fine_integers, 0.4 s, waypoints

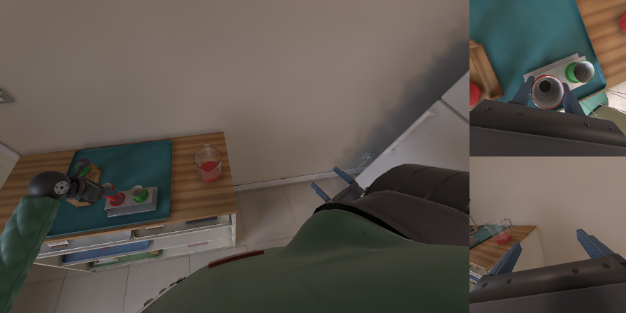R 308 -495 175, 99 15 -7, 16 -99 6, 110. L 624 289 134, 27 -32 -91, -76 -65 0, 52. Base. Camera 120 -27 825, 53 -24 -81, -41 -91 0
30804,-49523,17508,-22430,-2397,-20966,11000,62392,28923,13408,26412,-12074,5822,5233,0,0,0

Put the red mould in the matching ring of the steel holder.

30830,-49532,17504,-22414,-2387,-20975,11000,62364,28842,10311,26426,-12071,5814,4850,18,17,-1
